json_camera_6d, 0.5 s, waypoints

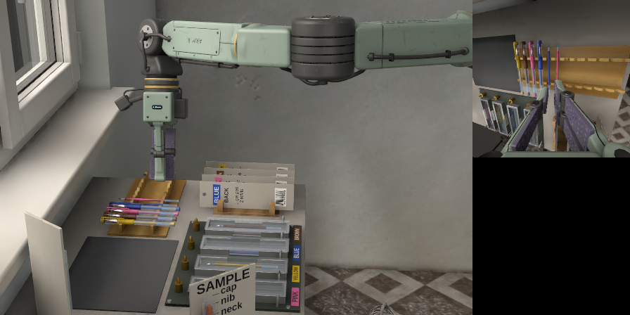R -139 26 1372, -1 100 10, 9 -9 99, 10. Base. Camera 633, 0 -92 -39
{"arm": {"position": [-0.139, 0.026, 1.372], "rotation": [-0.996, -0.023, 0.089, 0.091, -0.094, 0.991], "gripper": 0.010}, "base": [0.000, 0.000, 0.000]}

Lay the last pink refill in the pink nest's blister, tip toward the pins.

{"arm": {"position": [-0.165, 0.049, 1.392], "rotation": [-0.996, -0.039, 0.084, 0.086, -0.052, 0.995], "gripper": 0.010}, "base": [0.000, 0.000, 0.000]}
